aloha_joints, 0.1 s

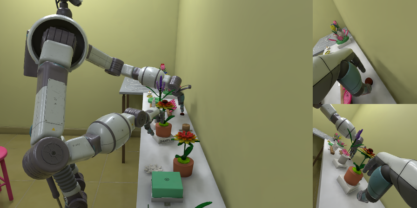R joints -7 48 -15 132 37 -25 2, 474 -152 136, 43 34 -84, 66 52 55, 66, tips 21 15 154, 33 101 155, 9 101 155. L joints 66 35 -70 74 25 -81 112, 842 308 55, 19 -8 -98, -41 -91 0, 27, tips 21 -25 153, 22 -90 155, 9 -54 93. Torso joints 556. Camera 31 -1377 692, 32 89 -31, 95 -32 4
[1.145, 0.610, -1.219, 1.289, 0.431, -1.418, 1.950, 0.23, 0.021, -0.025, 0.153, 0.022, -0.090, 0.155, 0.009, -0.054, 0.093, -0.116, 0.844, -0.257, 2.304, 0.642, -0.432, 0.029, 0.56, 0.021, 0.015, 0.154, 0.033, 0.101, 0.155, 0.009, 0.101, 0.155, 0.556]

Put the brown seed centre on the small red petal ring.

[1.143, 0.605, -1.221, 1.282, 0.425, -1.419, 1.954, 0.22, 0.021, -0.025, 0.153, 0.022, -0.090, 0.155, 0.009, -0.054, 0.092, -0.116, 0.845, -0.258, 2.303, 0.643, -0.430, 0.029, 0.56, 0.021, 0.015, 0.154, 0.033, 0.102, 0.155, 0.009, 0.101, 0.155, 0.556]
